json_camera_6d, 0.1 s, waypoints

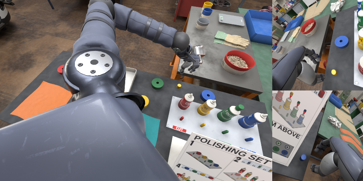R 591 447 362, -8 50 86, 43 -77 48, 36, tips 15 21 124, 23 72 125, 6 73 125, -10 40 66, -22 39 59. L 272 -105 643, -1 53 85, -94 29 -19, 38, tips 15 -20 125, 23 -73 125, 6 -73 125, -10 -40 66, -21 -39 60. Base. Head 65 58. Camera 1497, 0 -53 -85
{"right": {"position": [0.591, 0.447, 0.362], "rotation": [-0.900, -0.409, 0.151, 0.429, -0.766, 0.479], "gripper": 0.036, "thumb": [0.015, 0.021, 0.124], "index": [0.023, 0.072, 0.125], "middle": [0.006, 0.073, 0.125], "ring": [-0.010, 0.040, 0.066], "little": [-0.022, 0.039, 0.059]}, "left": {"position": [0.272, -0.105, 0.643], "rotation": [0.349, 0.796, -0.495, -0.937, 0.293, -0.189], "gripper": 0.038, "thumb": [0.015, -0.020, 0.125], "index": [0.023, -0.073, 0.125], "middle": [0.006, -0.073, 0.125], "ring": [-0.010, -0.040, 0.066], "little": [-0.021, -0.039, 0.060]}, "base": [0.000, 0.000, 0.000], "head": [1.135, 1.013]}

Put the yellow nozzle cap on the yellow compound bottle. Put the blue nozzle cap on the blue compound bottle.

{"right": {"position": [0.588, 0.443, 0.375], "rotation": [-0.904, -0.403, 0.144, 0.420, -0.770, 0.481], "gripper": 0.037, "thumb": [0.015, 0.021, 0.124], "index": [0.023, 0.073, 0.125], "middle": [0.006, 0.072, 0.125], "ring": [-0.010, 0.040, 0.066], "little": [-0.021, 0.039, 0.060]}, "left": {"position": [0.273, -0.090, 0.667], "rotation": [0.300, 0.813, -0.499, -0.954, 0.250, -0.167], "gripper": 0.037, "thumb": [0.015, -0.020, 0.124], "index": [0.023, -0.073, 0.125], "middle": [0.006, -0.074, 0.125], "ring": [-0.010, -0.040, 0.066], "little": [-0.021, -0.039, 0.060]}, "base": [0.000, 0.000, -0.001], "head": [1.131, 1.013]}
